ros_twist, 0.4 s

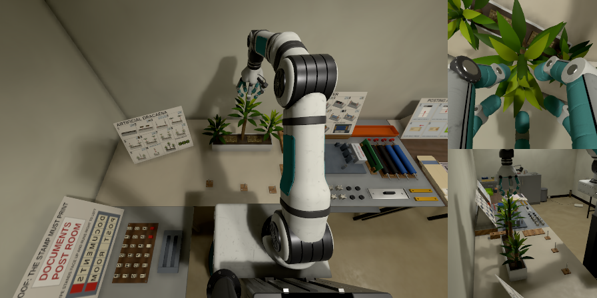R 715 58 471, 1 1 -100, 47 88 1, 54, tips 0 -35 147, 33 -11 147, 20 28 147, -21 28 147, -33 -11 147. Base. Head 0 57. Camera 13 187 1048, 54 0 -84, 0 -100 0

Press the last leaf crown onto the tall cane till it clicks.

twist: {linear: {x: -0.010, y: 0.001, z: 0.074}, angular: {x: 0.00, y: 0.00, z: 0.00}}
gripper: {position: 0.064}
thumb: {thumb_x: 0.000, thumb_y: -0.016, thumb_z: 0.000}
index: {index_x: 0.016, index_y: -0.005, index_z: -0.001}
middle: {middle_x: 0.010, middle_y: 0.012, middle_z: 0.000}
ring: {ring_x: -0.007, ring_y: 0.013, ring_z: 0.000}
little: {little_x: -0.016, little_y: -0.003, little_z: 0.000}
cmd_vel: {linear: {x: 0.000, y: 0.000}, angular: {z: 0.000}}
head: {pan: 0.00, tilt: 0.00}
